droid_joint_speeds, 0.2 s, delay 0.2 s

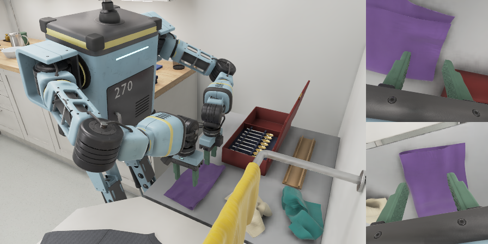R joints 91 28 -107 110 74 -73 -4, 366 -92 93, 1 0 -100, -100 0 -1, 60. L joints 70 31 -89 107 62 -84 77, 364 105 51, -1 0 -100, 1 100 0, 49. Torso joints 510. Base. Camera 747 -718 750, -45 73 -50, 86 51 -2

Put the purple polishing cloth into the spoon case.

[0.00, 0.00, 0.00, 0.00, 0.00, 0.00, 0.00, 0.45, -0.10, 0.02, -0.02, -0.08, -0.09, 0.15, -0.07, 0.55, 0.000, 0.000, 0.000, 0.00]
